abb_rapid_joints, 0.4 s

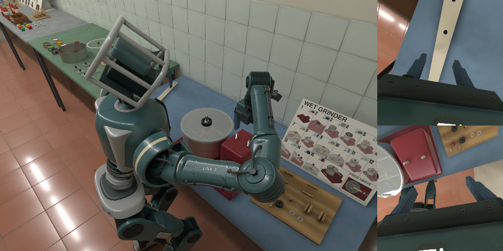R joints 132 58 -101 113 120 -104 46, 359 -251 355, 0 1 -100, 18 -98 0, 110. L joints 93 68 -121 44 112 -72 8, 430 657 62, 0 0 -100, 58 -82 0, 60. Torso joints 326. Base. Camera -117 -727 952, 34 68 -65, 88 -48 -4
T_ROB_R: MoveAbsJ [131.9,58.5,-100.7,113.2,120.3,-104.2,46.3], vmax, fine, tool0;
T_ROB_R: g_MoveTo 110.0;
T_ROB_L: MoveAbsJ [92.9,67.8,-120.7,44.4,111.6,-71.7,8.2], vmax, fine, tool0;
T_ROB_L: g_MoveTo 60.0;
Set_torso [326.4];
Set_base [0.0,0.0,0.0];

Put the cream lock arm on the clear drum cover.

T_ROB_L: MoveAbsJ [88.7,66.5,-119.8,42.5,113.5,-69.2,7.1], vmax, fine, tool0;
Set_base [0.1,-0.2,0.0];
